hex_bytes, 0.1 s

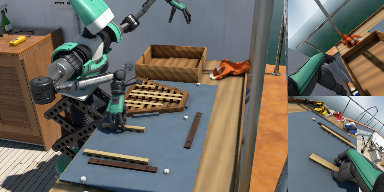R -137 795 1196, 14 99 -4, -29 0 -96, 1, tips 15 32 125, 21 61 126, 6 34 76, -13 62 122, -19 33 63. L 186 576 2001, 0 100 0, -95 0 32, 96, tips 15 12 123, 21 -106 124, 4 -106 125, -12 -107 122, -28 -104 102. Base. Camera 1677, -3 48 88, 100 6 0

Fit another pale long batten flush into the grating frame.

800800800800800800FFF800800800800800800800800800800800800800800800800800800800800800000800800800800800800800800800800800800800800800800800800
